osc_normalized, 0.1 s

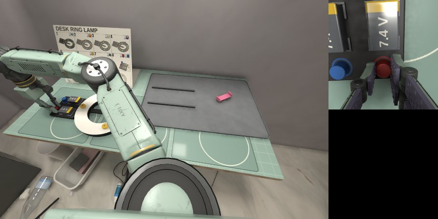R 587 550 42, 0 0 -100, -99 16 0, 20. Base. Head 3 52. Camera 231 3 508, 62 3 -79, 5 -100 0

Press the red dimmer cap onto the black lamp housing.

[0.000, 0.000, 0.000, 0.000, 0.000, 0.000, 0.42, 0.000, 0.000, 0.000, 0.000, 0.000]
